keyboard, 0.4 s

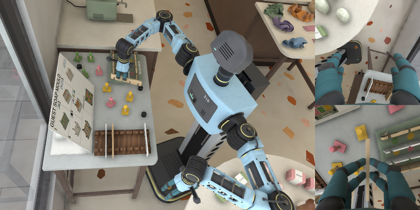R -30 1050 902, -1 100 0, 17 0 98, 2, tips 19 -9 131, 19 10 131, -19 10 131, -19 -9 131. L 249 981 287, 0 100 0, -93 0 -37, 112, tips 19 66 131, 19 -66 131, -19 -66 131, -19 66 131. Base. Camera 2031, 13 81 57, 99 -16 0

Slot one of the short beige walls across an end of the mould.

R> a8 f17 w55 q10 x2
